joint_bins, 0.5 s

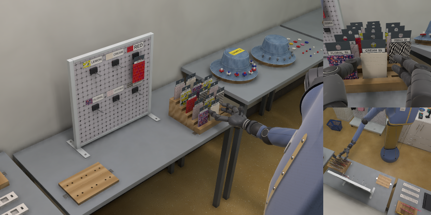R joints -26 37 24 68 12 22 145, 489 -1012 851, 89 -46 -6, -46 -88 -12, 86, tips 0 -55 177, 15 53 178, -15 53 178. Torso joints 914. Base. Camera 221 834 2076, 26 -79 -56, -94 -34 5

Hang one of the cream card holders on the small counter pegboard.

130 129 128 127 127 127 128 142 128 128 128 128 128 128 128 128 128 128 128 128 128
